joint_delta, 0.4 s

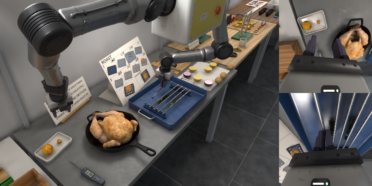R joints -16 20 -45 112 2 -87 128, 173 -100 87, -1 -1 -100, -98 -19 1, 7. L joints 19 95 -77 112 48 -19 34, 266 533 230, 30 -6 -95, -22 -98 -1, 50. Torso joints 583. Base. Camera -490 858 875, 54 -60 -60, -74 -67 0

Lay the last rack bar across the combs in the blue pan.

R493435505410454555574493 L500500500501500500500500 B500500500
